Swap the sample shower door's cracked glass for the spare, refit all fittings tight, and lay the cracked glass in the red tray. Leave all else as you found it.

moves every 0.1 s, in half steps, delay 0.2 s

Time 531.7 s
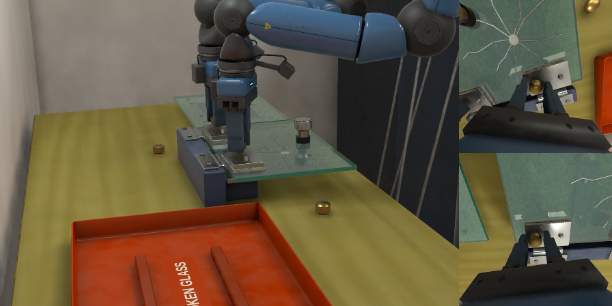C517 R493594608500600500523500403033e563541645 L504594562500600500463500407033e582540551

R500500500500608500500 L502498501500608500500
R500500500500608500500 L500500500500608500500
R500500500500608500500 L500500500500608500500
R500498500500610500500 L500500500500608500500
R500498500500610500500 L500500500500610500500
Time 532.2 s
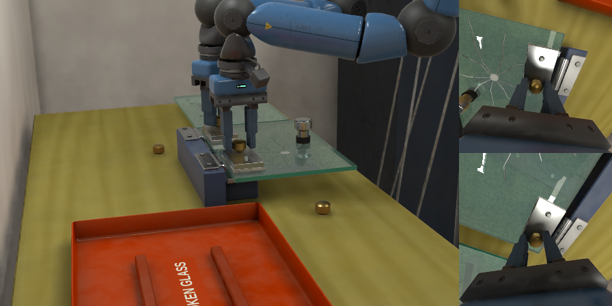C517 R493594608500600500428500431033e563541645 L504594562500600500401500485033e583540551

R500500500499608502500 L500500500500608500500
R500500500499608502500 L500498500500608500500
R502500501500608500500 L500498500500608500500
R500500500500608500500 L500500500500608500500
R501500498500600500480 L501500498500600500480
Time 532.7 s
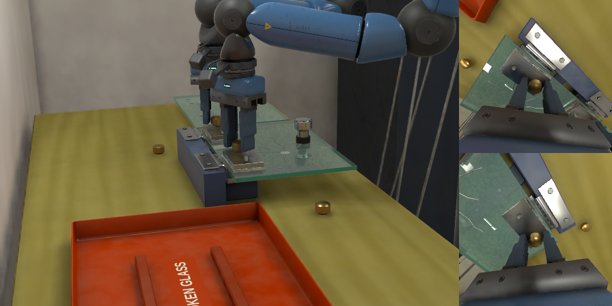C517 R493594608500600500404500529033e563541645 L504594562500600500438500578033e582540551

R501498498500562500500 L500500500500562500500
L500500500500522500500
hold
R500500500500500500500
hold
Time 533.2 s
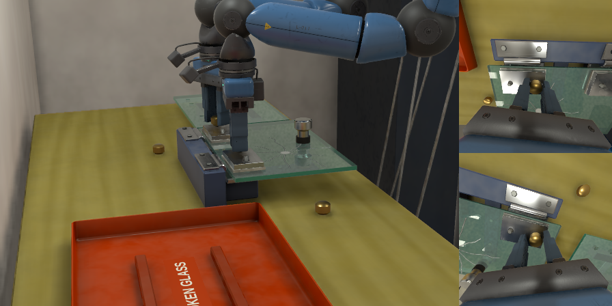C517 R493594608500600500436500577028e563541645 L503594562500600500493500600025e582540551

hold
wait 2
R500500500500454500500 L502498501500452500500
R500500500500406500500 L502498501500406500500
R500500500500392500500 L502498501500394500500
R500500500500392500500 L502498501500392500500
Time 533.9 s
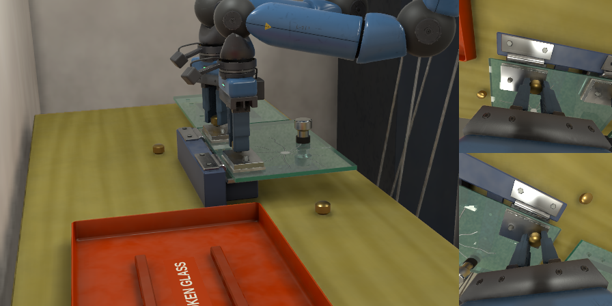C517 R493594608500600500419500559025e563541645 L503594562500600500468500595025e582540551

R501500498500392500500 L502498501500392500500
R501500498500392500500 L502498501500392500500
R501500498500392500500 L502498501500392500500
R503500500500392500500 L502498501500390500500
R503500500500392500500 L502498501500390500500
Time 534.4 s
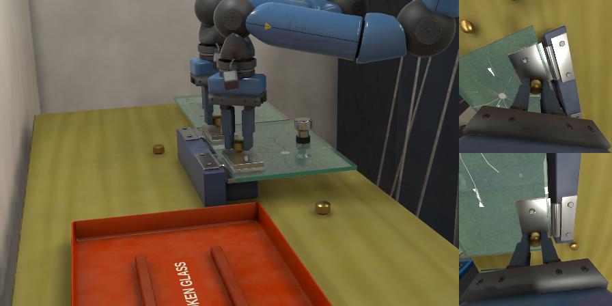C517 R492594608500600500408500460025e563541645 L503594562500600500402500520025e582540551

R503500500500392500500 L502498501500392500500
R503500500500390500500 L502498501500392500500
R503500500500392500500 L500498500500392500500
R503500500500392500500 L500498500500392500500
R503500500501392498500 L500498500500392500500
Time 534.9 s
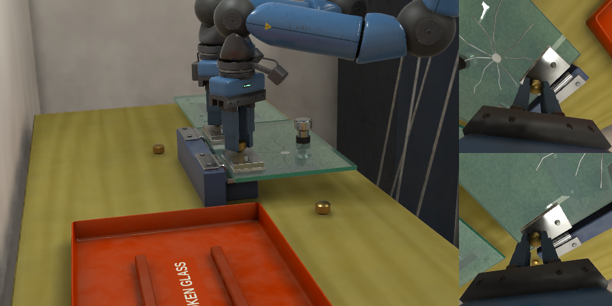C517 R492594608500600500489500401025e564541645 L503594562500600500434500425025e583540551

R503500500501392498500 L502498501500392500500
R502500501500392500500 L502498501500392500500
R502500501500390500500 L502498501500392500500
R502500501500392500500 L502498501500392500500
R502500501500392500500 L502498501500392500500
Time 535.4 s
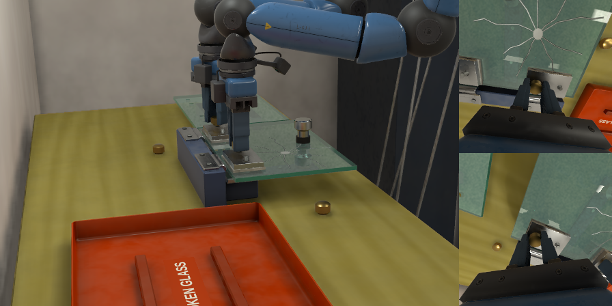C517 R492594608500600500580500440025e563541645 L503594562500600500532500405025e583540551

R502500501500392500500 L502498501500392500500
R502500501500392500500 L502498501500392500500
R502500501500390500500 L502498501500390500500
R502500501500392500500 L502498501500392500500
R502500501500392500500 L502498501500392500500
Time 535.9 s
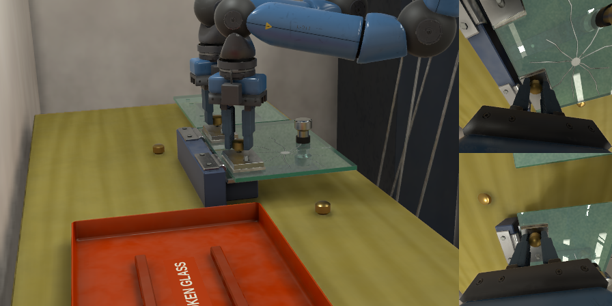C517 R493594608500600500592500540025e563541645 L503594562500600500598500480025e583540551

R502500501500392500500 L502498501500392500500
R500500500500392500500 L502498501500392500500
R500500500500392500500 L502498501500390500500
R500500500500398500510 L502498501500398500510
R500500500500438500508 L502498501500438500508
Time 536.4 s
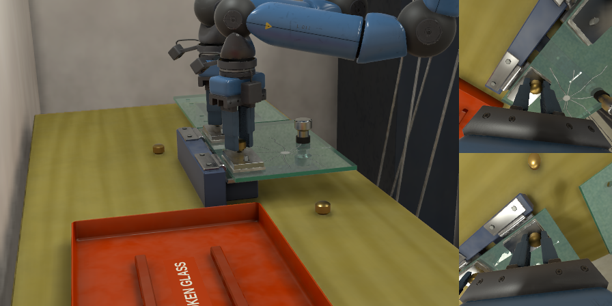C517 R493594608500600500512500599025e563541645 L503594562500600500567500574025e583540551

R500500500500480500500
L500498500500498500500
R500498500500508500500 L500500500500508500500
R500498500500546500500 L500500500500546500500
R500500500499588502500 L500500500500588500500
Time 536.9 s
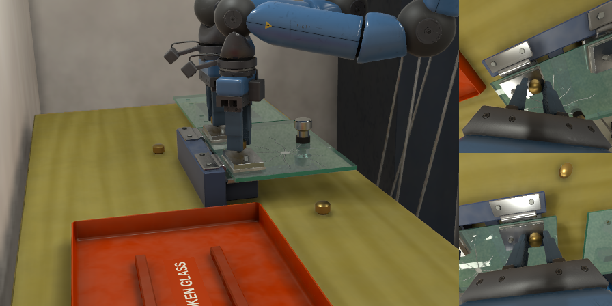C517 R493594608500600500476500597033e563541645 L504594562500600500536500593033e583540551

R500500500499606502500 L501500498500606500500
R502500501500608500500 L501500498500608500500
R502498501500608500500 L500498500500608500500
R500500500500608500500 L500498500500608500500
R500500500500608500500 L500500500500608500500
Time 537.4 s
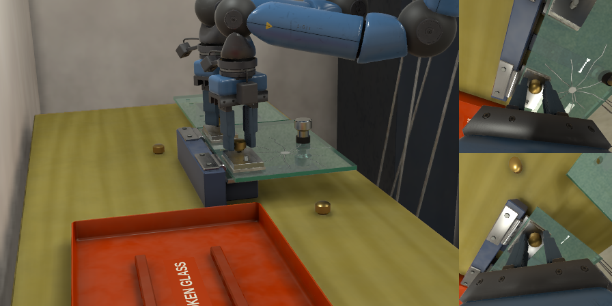C517 R493594608500600500557500582033e564541645 L504594562500600500594500534033e583540551

R500500500500608500500 L500500500500608500500
R501500498500608500500 L500500500500608500500
R501500498500608500500 L500500500498608499500
R500498500500608500500 L502500501498608499500
R500498500498608499500 L502498501500608500500
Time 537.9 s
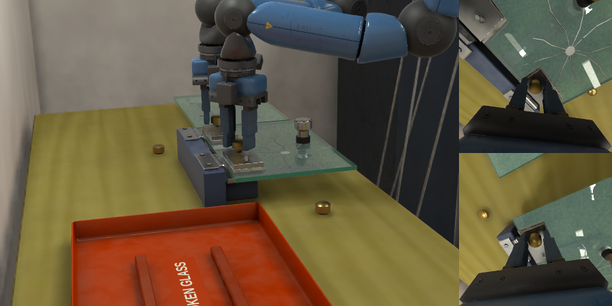C517 R493594608500600500598500481033e564541645 L504594562500600500570500428033e583540551

R500500500498608499500 L500498500500608500500
R500500500500608500500 L500500500500608500500
R500500500500608500500 L500500500500608500500
R500498500500608500500 L500500500500608500500
R502498501500608500500 L500500500498608499500
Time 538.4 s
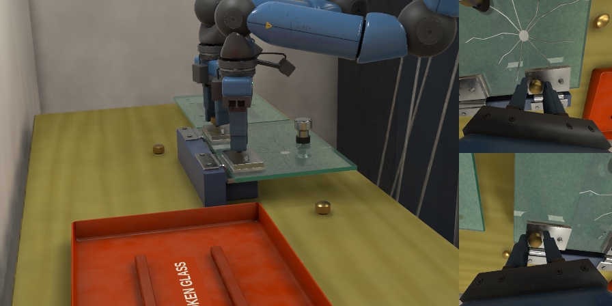C517 R493594608500600500533500406033e563541645 L504594562500600500473500404033e583540551

R500500500500608500500 L500500500498608499500
R500500500500610500500 L500498500500610500500
R500500500500608500500 L500498500500608500500
R500500500500608500500 L501500498500608500500
R500500500500608500500 L500500500500608500500
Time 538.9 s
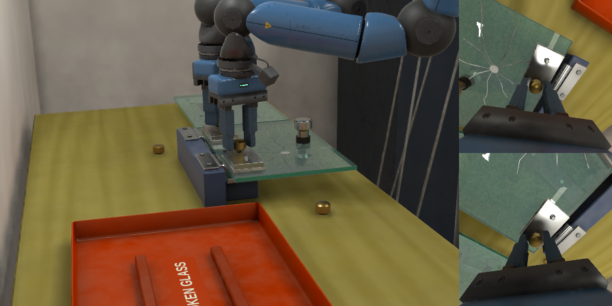C517 R493594608500600500443500418033e563541645 L503593562500600500406500465033e582540551

R500498500500608500500 L500500500500608500500
R502498501500608500500 L502500501500608500500
R500500500500608500500 L502500501500608500500
R500500500500608500500 L500498500500610500500
R500500500500608500500 L500498500500608500500
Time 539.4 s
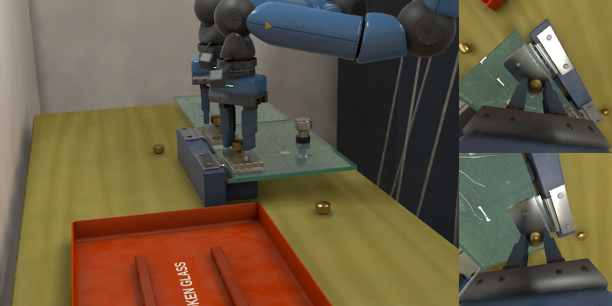C517 R493594608500600500400500508033e563541645 L504594562500600500423500563033e583540551

R501500498500600500480 L500500500500600500480
R501500498500562500500 L500500500500562500500
R502498501500522500500 L500500500500520500500
hold
R500500500 L500500500500500500500
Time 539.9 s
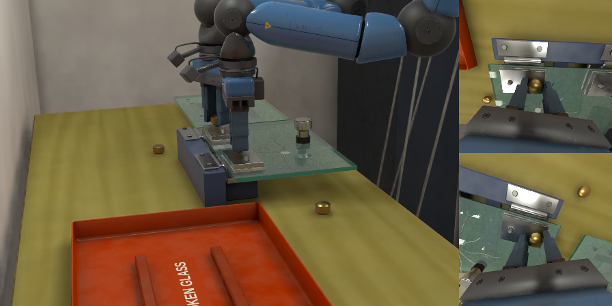C517 R493594608500600500436500577033e563541645 L504594562500600500492500600033e583540551

hold
hold
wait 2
R500500500500454500500 L500498500500454500500
R500500500500406500500 L500498500500408500500
R500500500500392500500 L500498500500394500500
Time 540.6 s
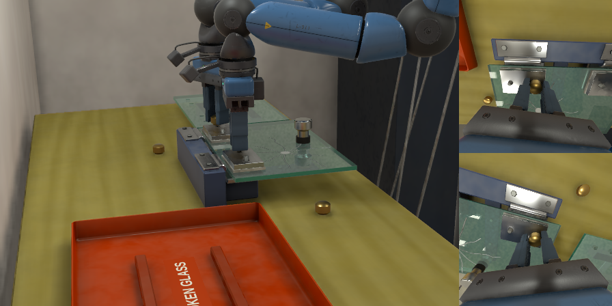C517 R493594608500600500426500567025e563541645 L504594562500600500477500597025e582540551

R501500498500392500500 L500498500500392500500
R501500498500392500500 L500498500500390500500
R501500498500392500500 L500498500500390500500
R501500498500392500500 L500498500500392500500
R501500498500392500500 L500498500500392500500
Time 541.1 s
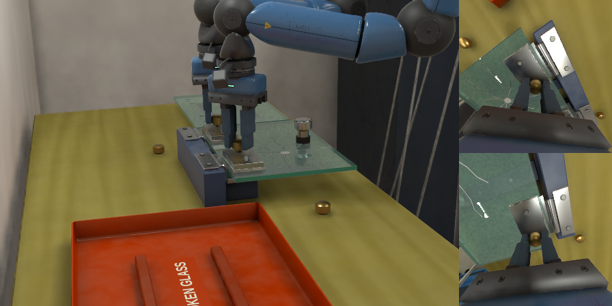C517 R492594608500600500402500480025e563541645 L504594562500600500408500540025e582540551

R503500500500390500500 L500498500500392500500
R503500500500390500500 L502498501500392500500
R503500500500392500500 L502498501500390500500
R503500500498392499500 L502498501500392500500
R503500500498392499500 L502498501500392500500
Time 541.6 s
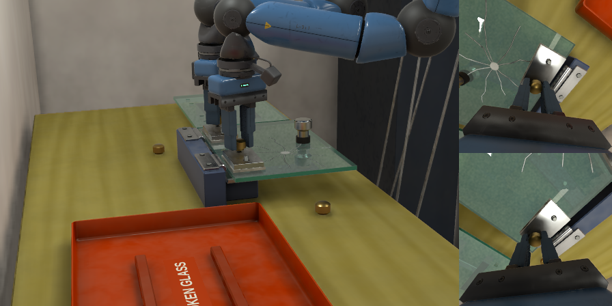C517 R492593608500600501469500405025e563541645 L503594562500600500420500440025e583540551

R503500500500392500500 L502498501500392500500
R503500500500392500500 L502498501500392500500
R503500500498392499500 L502498501500392500500
R502500501498392499500 L502498501500392500500
R502500501500390500500 L502498501500392500500
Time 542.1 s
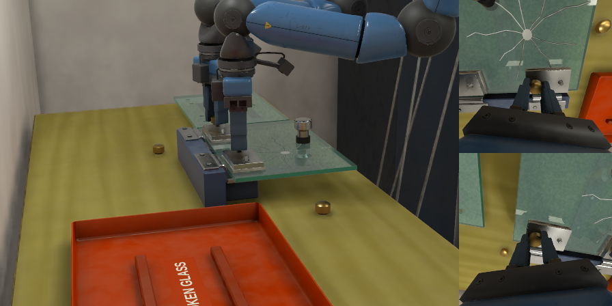C517 R492593608500600500566500425025e563541645 L503593562500600500511500401025e583540551

R502500501500390500500 L500498500500390500500
R502500501500400500500 L500498500500398500500
R502496501500440500500 L500496500500438500500
R502492501501480498500 L500494500500480500500
L503494500
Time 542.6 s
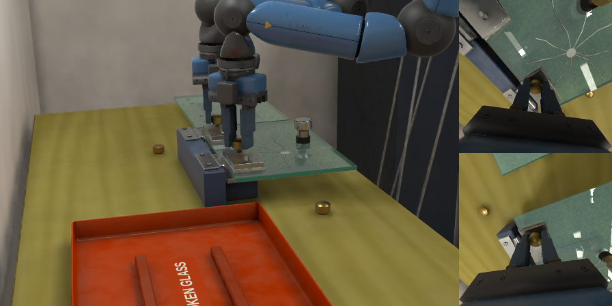C517 R493593608500600500599500512025e563541645 L503593562500600500588500453025e582540551

R500496500500500500500 L503496500
R500498500
hold
R500498500 L500498500
R500490500500506500500 L500492500500502500500
R500482500500514500500 L500486500500506500500
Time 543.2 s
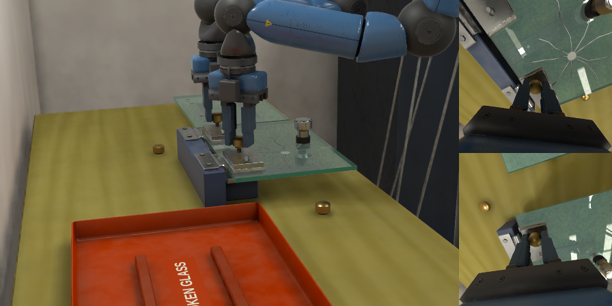C517 R493592608500600500599500516025e563541645 L504592562500600500590500457025e583540551

R496478505500524500500 L503480497500510500500
R490478510500532500500 L506478492500512500500
R482484516500534500500 L514482480500516500500
R473488524500534500500 L519486467500518500500
R469494529500532500500 L525492456500520500500
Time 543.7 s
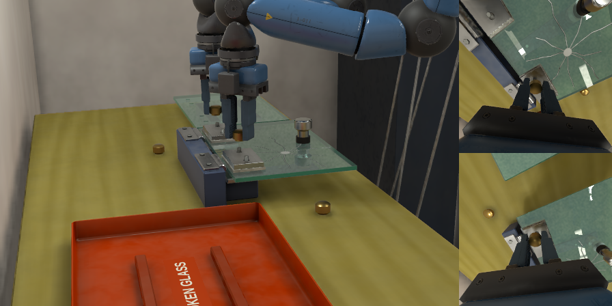C517 R491588609500600500600500499025e562541644 L504588561500600500587500450025e583540550

R469498529502530501500 L530498450498520499500
R469500529502532501500 L532500444498522499500
R467498528500534500500 L534498442500524500500
R469500529500534500500 L534498442500524500500
R470504527500534500500 L535500444498524499500
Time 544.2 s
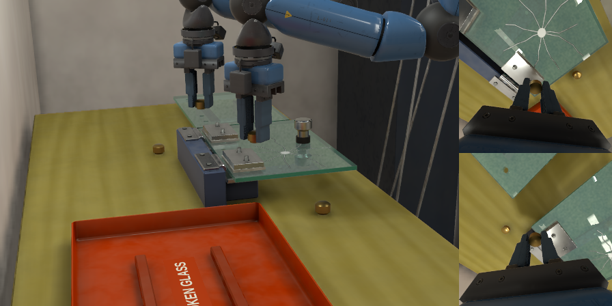C517 R483587616500600500595500468025e557540644 L511587548500600500575500434025e590542548

R474510523500534500500 L534504445498524499500
R478514521502534501500 L530508447500524500500
R482518516502536501500 L525514456500524500500
R484524513500536500500 L521522468499524502500
R490530510500534500500 L514536476497524500500
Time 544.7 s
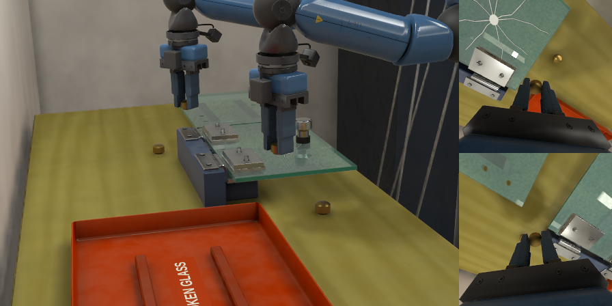C517 R475589623500600500579500438025e552538645 L521588533500600501558500418025e598542547

R494534508499534502500 L510546485498524499500
R496538505499534502500 L505554491500524500500
R499542502500534500500 L503560497500524500500
R500542500500534500500 L500558500500522500500
R501542498500534500500 L500548500499518502500
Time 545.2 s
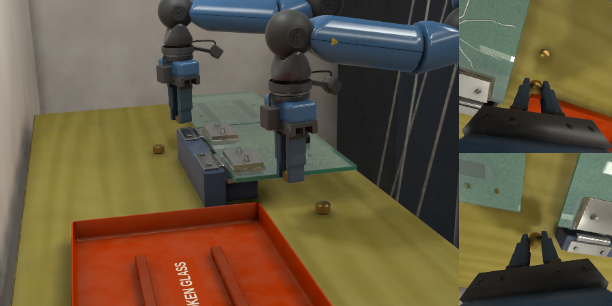C517 R472598626500600500553500415025e550538645 L524599526500600500537500407025e601543547

R500540500500532500500 L500534500499512502500
R500536500502526501500 L502524501500506500500
R500528500502514501500 L500516500
R502520501499506502515 L500512500500500500515
R502510501 L500506500
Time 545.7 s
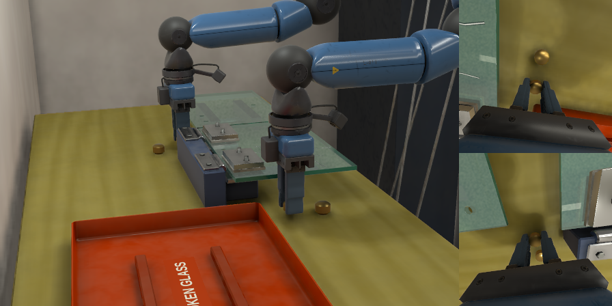C517 R472610626500600500525500403025e549537645 L524611526500600500523500403025e601543547

R500504500500498500500
hold
hold
hold
R503498500
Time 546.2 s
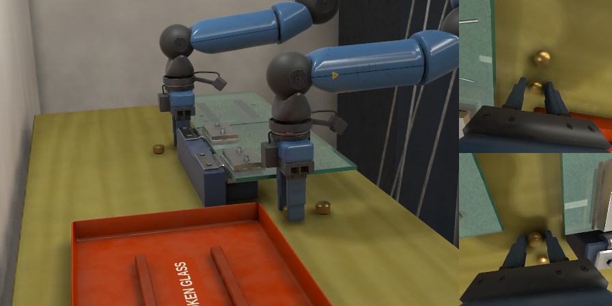C517 R472613626500600500523500403040e548537645 L524613526500600500523500403040e601543547

hold
hold
hold
R500496500 L500486500500508500500
R500492500 L500472500500518500500
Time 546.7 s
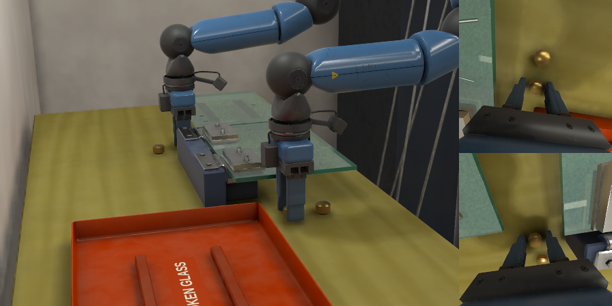C517 R473613626500600500523500403040e548537645 L524613526500600500523500403040e601543547

R500486500500498500500 L502458501500528500500
R500478500500496500500 L502446501500534500500
R500472500500496500500 L502442501500536500500
R500466500500496500500 L502446501500536500500
R500462500500494500500 L501450506501536498500
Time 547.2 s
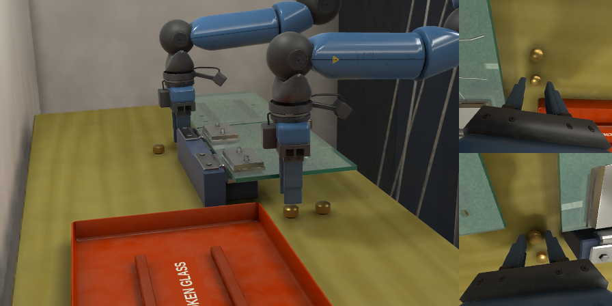C517 R472610626500600500525500403040e549537645 L524604527500600500503500400040e602543547

R500460500500494500500 L501454511501536498509
R502462501500494500500 L503460518500536500500
R503462503500494500500 L504466524500536500500
R506464502500494500500 L505472529500536500500
R512466502500494500503 L508476535500536500500
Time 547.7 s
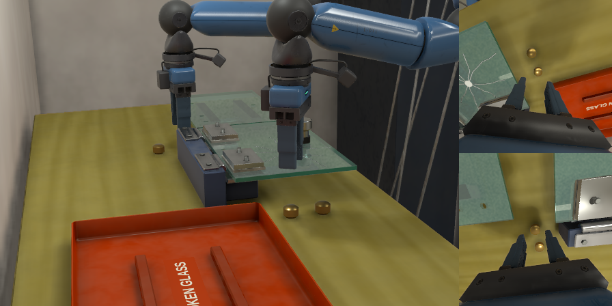C517 R472599626499600500530500405040e550538645 L525590529500600500468500405041e602543547

R516470503500494497500 L509482540500536500500
R519474505500494497500 L509488546500536500500
R522480505500494500500 L509494549501536498500
R528484507500494500500 L510498554501536498500
R534488509500494500500 L510500557500538500500
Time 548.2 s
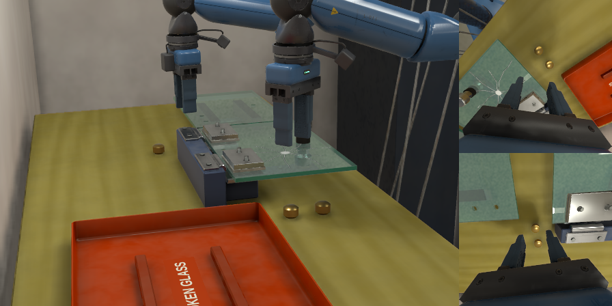C517 R476590627500600500535500406043e553539646 L527584539500600499437499422049e604543548

R539492509500494500500 L512500556500538500500
R544496510500492500500 L512500556500536500500
R545500511500492500500 L510500557502536501500
R545502511500494500500 L510498557503536500500
R545500511500494500500 L510498557501536498500
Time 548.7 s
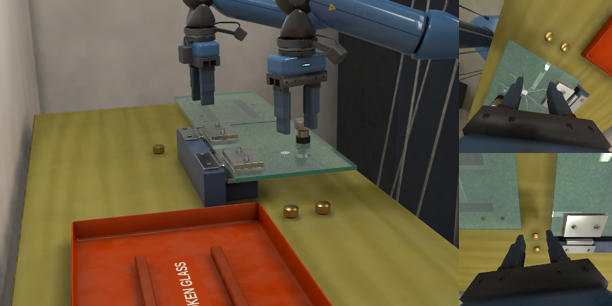C517 R486587629500600500542500409043e562541649 L530584555500600499414500449049e607543547

R545500511501494498500 L510500557500536500500
R544500510501494498500 L509500556500536500500
R541500510500494500500 L509500556501536498500
R537500509500494500500 L510500557503536500500
R531500507500496500500 L510500557502532501500
